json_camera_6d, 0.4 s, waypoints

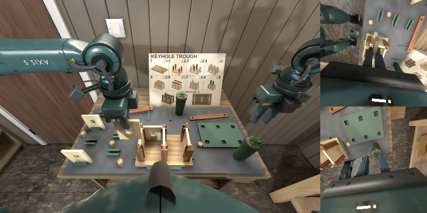R 326 41 419, 0 71 70, 100 0 0, 28. L -101 50 390, 0 71 71, 0 -71 71, 8. Base. Head 0 45. Camera 555, 0 -71 -71
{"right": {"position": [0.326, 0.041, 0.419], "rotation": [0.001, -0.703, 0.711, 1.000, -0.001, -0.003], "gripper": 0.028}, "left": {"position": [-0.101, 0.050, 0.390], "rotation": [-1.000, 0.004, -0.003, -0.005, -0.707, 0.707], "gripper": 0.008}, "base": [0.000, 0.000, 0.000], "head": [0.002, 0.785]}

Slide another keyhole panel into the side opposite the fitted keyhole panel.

{"right": {"position": [0.326, 0.042, 0.418], "rotation": [0.001, -0.708, 0.706, 1.000, 0.006, 0.004], "gripper": 0.028}, "left": {"position": [-0.034, 0.053, 0.365], "rotation": [-1.000, 0.006, 0.001, -0.004, -0.708, 0.706], "gripper": 0.000}, "base": [0.000, 0.000, 0.000], "head": [0.002, 0.785]}
